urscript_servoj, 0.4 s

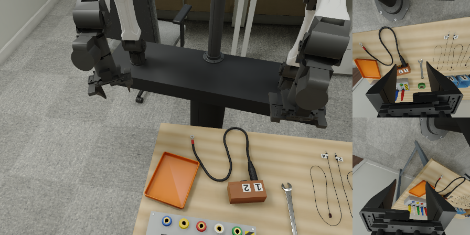R joints 11 4 100 63 80 -20, 356 -229 176, 18 21 -96, -54 84 8, 75. L joints 3 3 97 74 90 10, 326 278 193, 10 -1 -99, -12 99 -2, 75. Camera 854 154 754, -60 -23 -77, -31 95 -4
servoj([0.1882, 0.0682, 1.7444, 1.1059, 1.3959, -0.3487]) # right
rq_move(0) # right
servoj([0.0501, 0.0512, 1.6948, 1.2935, 1.5667, 0.1746]) # left
rq_move(0) # left

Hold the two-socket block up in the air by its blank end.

servoj([0.3653, 0.1457, 1.7123, 0.9635, 1.3594, -0.4090]) # right
servoj([0.0639, 0.0103, 1.7237, 1.2469, 1.5608, 0.2037]) # left
